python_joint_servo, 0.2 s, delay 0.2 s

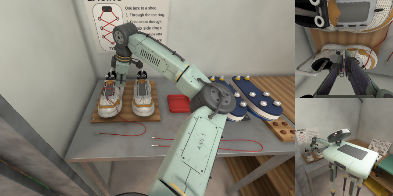R joints 57 97 -70 93 97 -93 -37, 792 -59 142, 25 16 -96, -94 27 -20, 5. Torso joints 597. Base. Head -17 41. Camera 237 -25 514, 72 -22 -66, -29 -96 0
arm.servo_j([1.000, 1.693, -1.217, 1.629, 1.689, -1.615, -0.645])
arm.gripper.move(0.005)
torso.move(0.597)
base.move(0.000, 0.000, 0.000)
head.move(-0.299, 0.721)

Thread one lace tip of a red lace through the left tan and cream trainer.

arm.servo_j([0.929, 1.836, -1.335, 1.663, 1.697, -1.768, 0.045])
arm.gripper.move(0.000)
torso.move(0.600)
